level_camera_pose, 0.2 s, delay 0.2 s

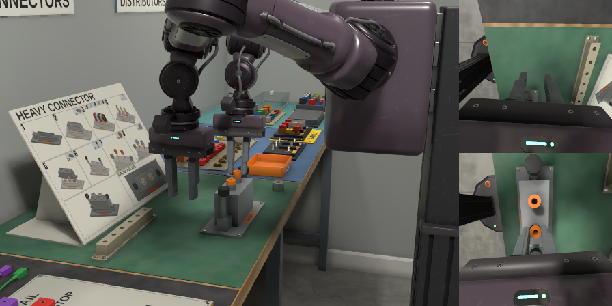R 17 356 1176, -4 98 -18, -97 0 23, 18. L -87 332 957, 0 100 0, -93 0 37, 31. Base. Camera 464, 0 26 97, 100 0 0
R504589544496598482403500523018 L478583489500600500407500537031 B500500500

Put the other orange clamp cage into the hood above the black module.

R504589544496598483403500523000
